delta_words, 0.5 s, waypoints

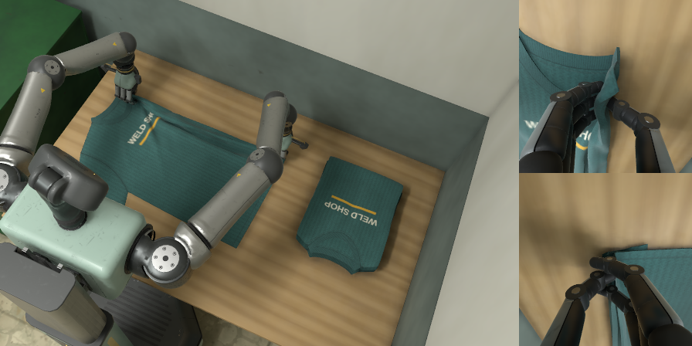R 164 1640 946, 1 100 0, -41 0 -91, 0, tips 0 7 141, 23 -12 139, 0 20 152, -23 -11 140. L -375 1640 1166, -2 100 -6, 41 6 91, 4, tips 0 8 143, 23 -10 146, 0 -13 146, -23 -10 145. Base. Camera 1671, 5 88 46, 100 -6 0

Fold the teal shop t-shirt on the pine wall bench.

R right 2 up 2 away 5 tipaway 2 tipright 1t500481505i500519507m500484494r500518507 L right 3 up 1 away 6 tipaway 2 tipright 1 open 19t500513502i500491501m500494500r500490501 B500500500
